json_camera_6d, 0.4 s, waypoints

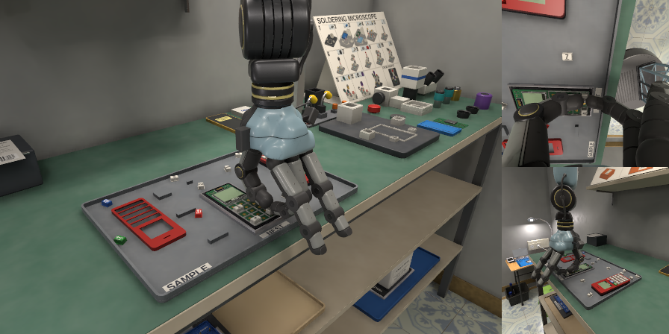R 35 68 588, 2 91 42, 66 31 -69, 3, tips 0 -15 158, 30 116 164, 0 11 160, -30 118 162. Camera 345, 0 -90 -44
{"arm": {"position": [0.035, 0.068, 0.588], "rotation": [0.753, -0.292, 0.589, 0.657, 0.306, -0.689], "gripper": 0.003, "thumb": [0.000, -0.015, 0.158], "index": [0.030, 0.116, 0.164], "middle": [0.000, 0.011, 0.160], "ring": [-0.030, 0.118, 0.162]}}

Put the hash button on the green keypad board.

{"arm": {"position": [0.035, 0.071, 0.590], "rotation": [0.753, -0.292, 0.590, 0.657, 0.306, -0.689], "gripper": 0.002, "thumb": [0.000, -0.014, 0.157], "index": [0.030, 0.117, 0.164], "middle": [0.000, 0.011, 0.160], "ring": [-0.030, 0.118, 0.162]}}
